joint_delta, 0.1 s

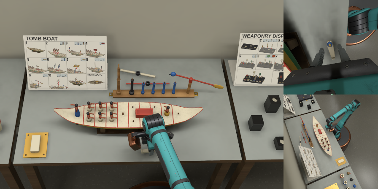R joints -5 -40 136 0 84 -82, 264 19 29, 0 0 -100, -100 4 0, 44. Camera -588 331 1696, 57 -17 -81, -22 -97 5

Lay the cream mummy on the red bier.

R498500511500489503460
